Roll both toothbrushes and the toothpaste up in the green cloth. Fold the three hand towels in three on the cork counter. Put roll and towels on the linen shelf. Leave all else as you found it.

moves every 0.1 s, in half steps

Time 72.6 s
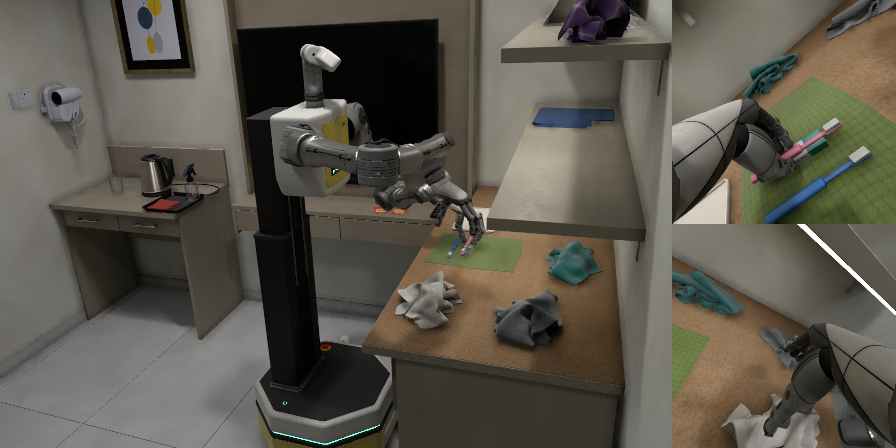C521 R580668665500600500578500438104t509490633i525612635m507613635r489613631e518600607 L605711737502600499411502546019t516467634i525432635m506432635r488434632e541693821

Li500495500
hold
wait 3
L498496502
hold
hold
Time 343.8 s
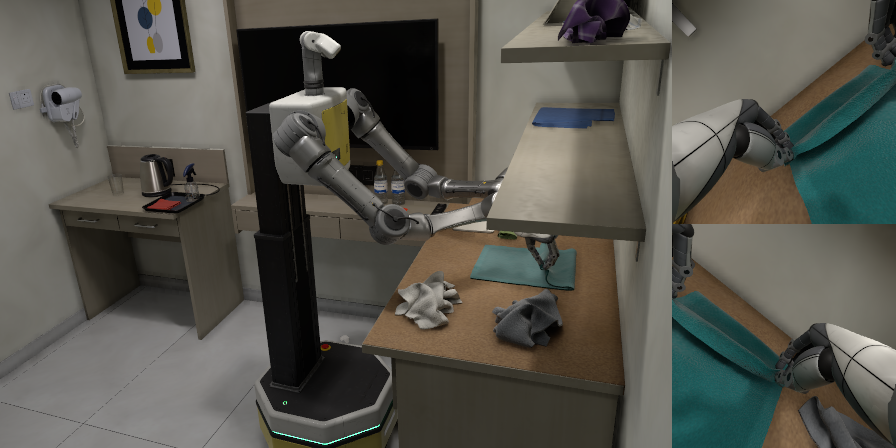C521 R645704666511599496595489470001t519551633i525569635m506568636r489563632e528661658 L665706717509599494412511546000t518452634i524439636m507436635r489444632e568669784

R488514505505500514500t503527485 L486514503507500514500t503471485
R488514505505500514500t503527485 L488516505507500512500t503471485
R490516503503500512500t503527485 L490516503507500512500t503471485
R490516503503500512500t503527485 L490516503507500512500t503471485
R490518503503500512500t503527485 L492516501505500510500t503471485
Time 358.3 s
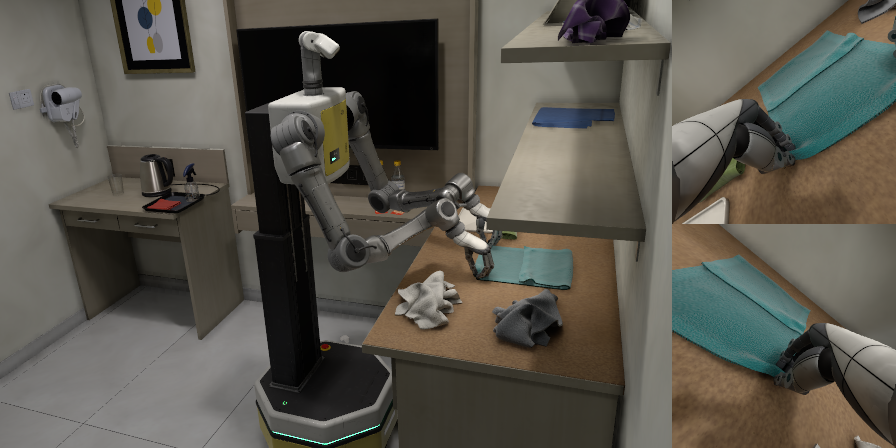C521 R599717682501600500592499461006t518548634i525571635m507569635r489562631e497680654 L622716736500600499408501538000t517459635i525442637m507443637r489448632e535689802

Rt501510496 Lt502486495
Rt501509497 Lt502486495m499506497
Rt501508497 Lt502486496
Rt501508497r500499500 L498502502t502485496
Rt501508497 Lt502485496
Rt501508497 L498504502t502486496
Rt501508497 Lt502486495
Rt501508497 Lt502486495
Rt501508497 Lt502486495
Rt501508497 Lt502485496m500506498
Rt501508497 Lt502485496i498509497
Rt501508497 Lt502485496
Rt501508497 Lt502485495
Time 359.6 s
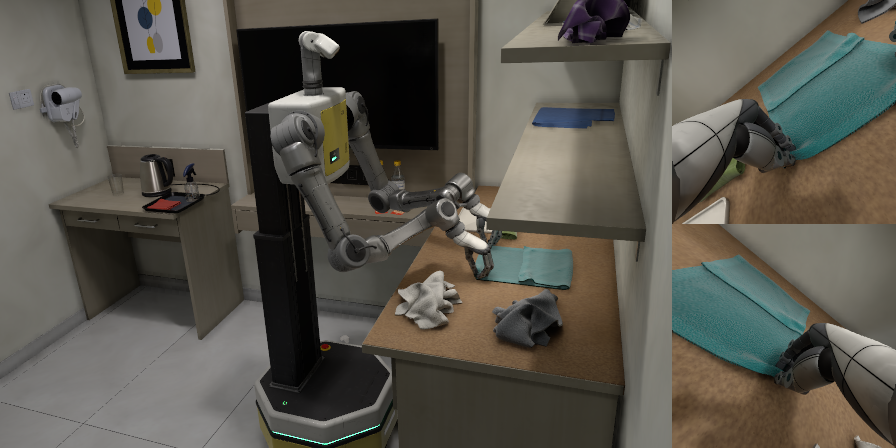C521 R599716682501600500592499461004t518549634i525570636m507568636r489563631e497680654 L622716736500600499408500538000t517459636i525443637m506443637r489448632e535689802

Rt501508497 Lt502485495i498510496m500507497
Rt501508497 Lt502485495
Rt501508497 Lt502485495
Rt501508497 Lt502485495
Rt501508497 Lt502485495
Rt501508497 Lt502485495
Rt501508497 L498502500t502485495
Rt501508497 Lt502485495
Rt501508497 L498504500t502485495
Rt501508497 Lt502485495
Rt501508497 Lt502485495
Rt501508497 Lt502485495
Rt501508497 Lt502485495
Rt501508497 Lt502484495
Rt501508497 Lt502484495
Rt501508497 Lt502484495
R498502500t501516494i499490497m499494498 L498502500t503477491i496513495m499508496
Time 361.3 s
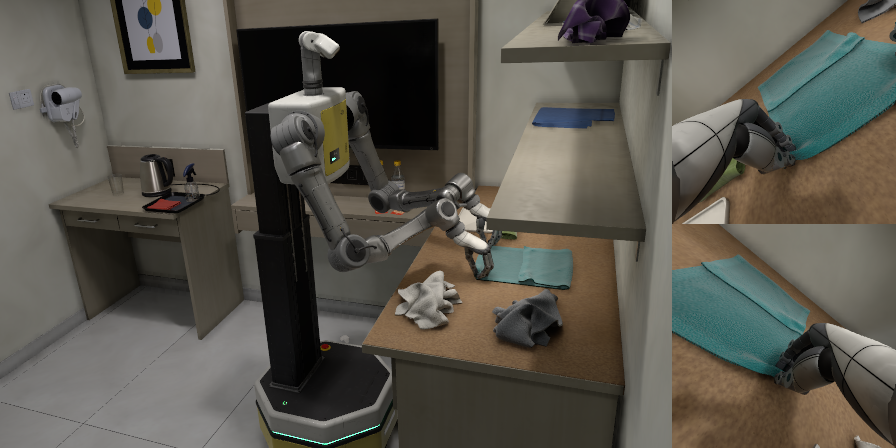C521 R599717682501600500592499461004t518549634i525570636m507568636r489563631e497680654 L622716736500600499408500538000t517459635i526443636m507444636r489448632e535689802

R498500500500500502500t503526487i498484494m499491496 L498500500t504466485i495519492m499511494
R500498500t503529485i498483494m499490496 L500496500t505463483i495521491m499513494
R502492500t503528485 L500490500t505463483
R502486500t503527486 L502484498502500500500t505463482i496521490
R502482500500498502500t503527486 L502478498t505463482
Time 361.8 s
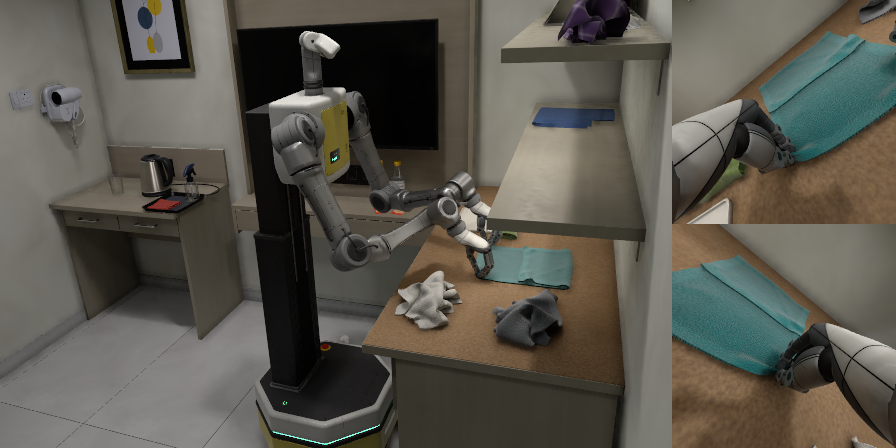C521 R600715682500600500592500461000t519552633i525567635m506565635r489563631e498680654 L622714736500600500408500538000t517458635i526445636m509444637r489448632e536688802

R504480500t503527486 L504476498t505463482
R504480498t503527486 L504476498t505463482i494519491
R506478498t503527486 L506474498t505463482
R508476495500500498500t503527486 L508472495500500498500t505463482
R510472495500498494500t503527485 L512470493498502496500t505463482
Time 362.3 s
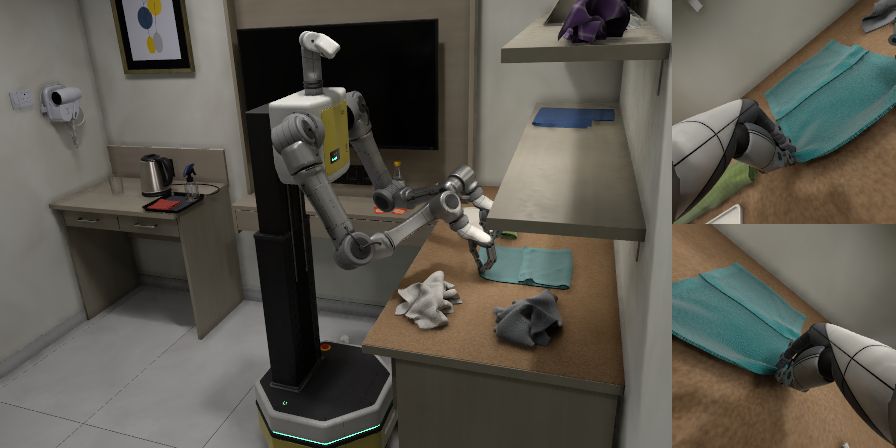C521 R602710681500600500593500462000t519552633i525568635m506565635r489563631e500678653 L624708735501600500408501538000t517458635i526446636m509444637r489448632e539687800

R514468493497498490500t503527485 L514468493497502492500t505463482
R518466493495498488500t503527485i498484494 L518466493495502488500t505463482
R521464492495496488500t503527485 L519466491495504486500t505463482
R523468490495496488500t503527485 L523468490493504486500t505463482
R523470488495496486500t503527485 L523470490495504488500t505463482
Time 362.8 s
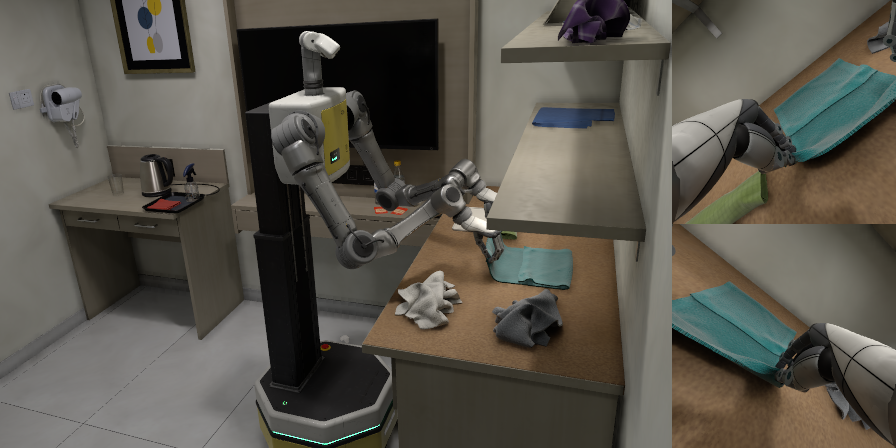C521 R608702679510599496593489465000t519553633i525568635m506565635r489563631e502677651 L630700733510599495409511541000t517458635i526446636m509444637r489448632e542686800

R525474488495498486500t503526485e513486487 L525474490495504488500t505463482
R529474488495498488500t503526485 L529476488495502488500t505463482
R531478488497498488500t503526486m500492497 L533476487493502488500t505463482
R533480485497496488500t503527486 L535478485493502488500t505463482
R535482483497496488500t503527486 L535480485495502488500t505463482
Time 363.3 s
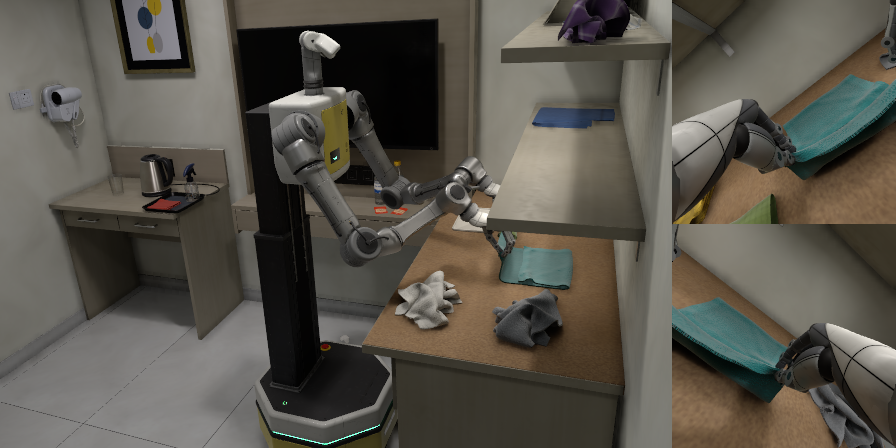C521 R617696676520598493592479468000t519553633i525568635m506565635r489563631e506674649 L639694729520598491412522542000t517458635i525446636m509444637r489448632e546684799

R537484483495498490500t503527486 L535484485495504490500t505463482
R535490483497498490500t503526485 L537490485495504490500t505463482
R535494485497498490500t503526485 L535496485495502492500t505463482
R535498483497496492500t503526485 L533500484495502492500t505463482
R535500483497496492500t503526486 L535500483497504492500t505463482
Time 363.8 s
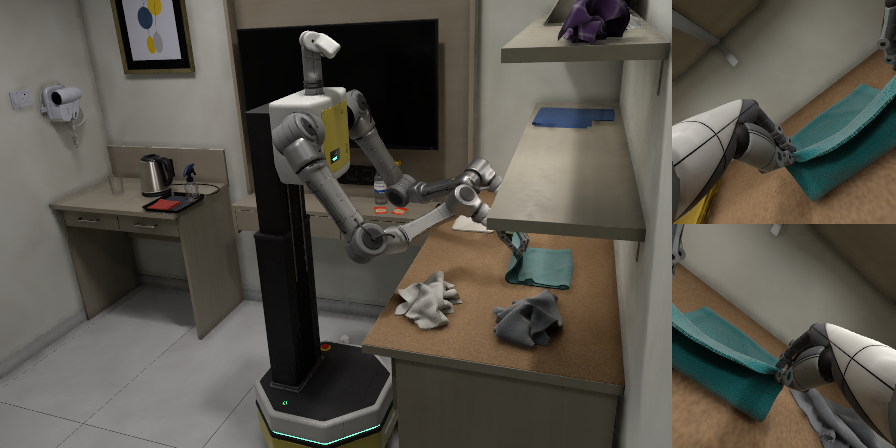C521 R627695671527596491591471471000t519553633i525568635m505564635r489563631e510671648 L649693725526596487415529543000t517458635i525446636m509444637r489448632e551681797

R535502483497498492500t503526486 L535502485497504492500t505463482
R535504485499498492500t503526486e520486499 L535502485498502494500t505463482
R533506485500498494500t503526486 L533504485498502494500t505463482
R531506486500498496500t503526486 L533506485498502496500t505463482
R531506486500498498500t503526486 L533506485498502498500t505463482
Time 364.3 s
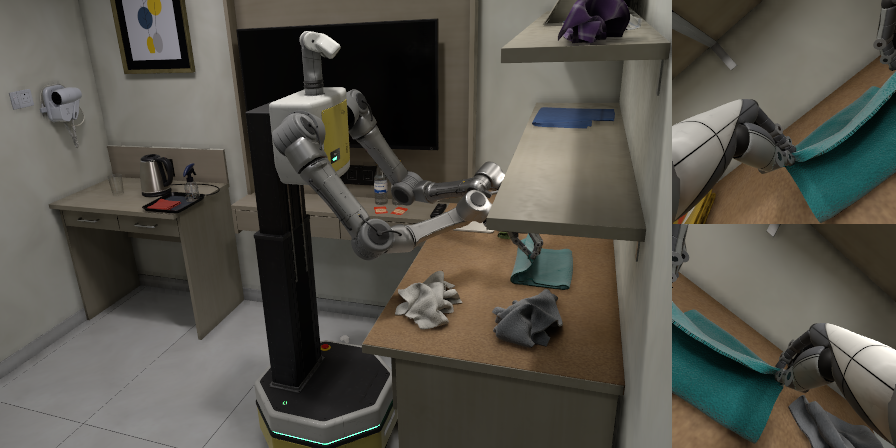C521 R636696667532594491590467473000t519553633i525568635m505564635r489563631e514668648 L659695721529594484417533545000t517458635i525446636m509444637r489448632e556678794

R533510485500498500500t503526486 L533508487500502500500t505463482
R533514485500498502500t503526486 L531512488500502502500t505463482
R533516487500498504500t503526486 L531518488502502504500t505463482
R529518488502498504500t503526486 L529520486502502504500t505463482
R525518488502498504500t503526486 L525520488502502504500t505463482
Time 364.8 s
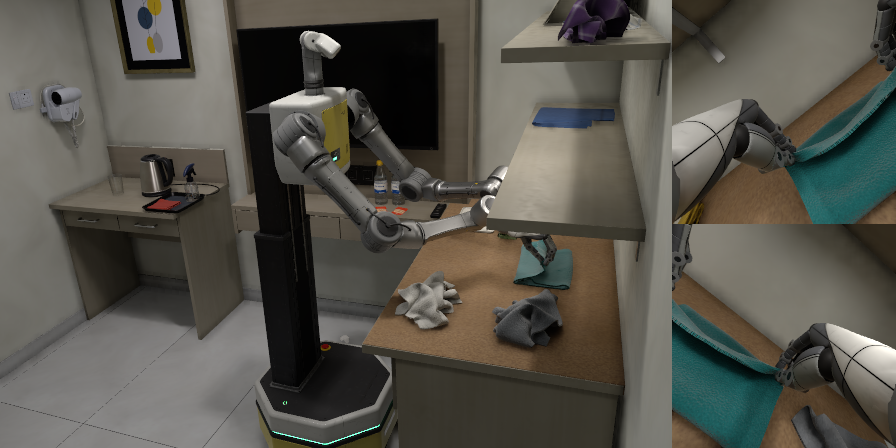C521 R644700664529595492592470474000t519553633i525568635m505564635r489563631e521663650 L667699718526595485417530547000t517458635i525446636m509444637r489448632e563674789

R521520488502500506500t503526486 L521520490502500506500t505463482
R519522493503500508500t503526486 L519520491504500506500t505463482
R518524493503500508500t503527486 L517524491505500508500t505463482
R518524493503500508500t503527486 L518522493505500508500t505463482
R514520493501500508500t503527486 L514520495505500508500t505463482
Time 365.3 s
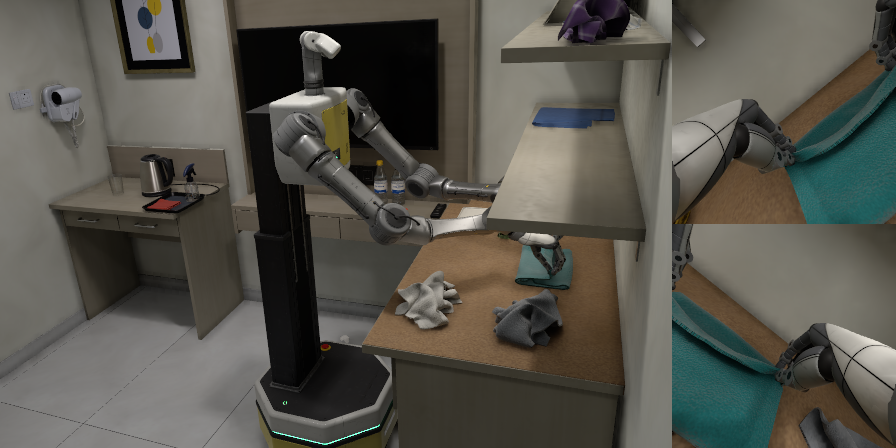C521 R651708662522597494594477474000t519553633i525568635m505565635r489563631e528659654 L673706715520597489415523548000t517458635i525446636m509444637r489448632e569668784

R508512495500500506500t503526485 L508514495t505463482
R502508498500500504500t503526485 L504508498502500502500t505463482
Rt503526485 Lt505463482
Rt503527486 Lt505463482
Rt503527486 Lt505463482
Rt503527486 Lt505463482
Rt503526485 Lt505463482
Rt503526485 Lt505463482
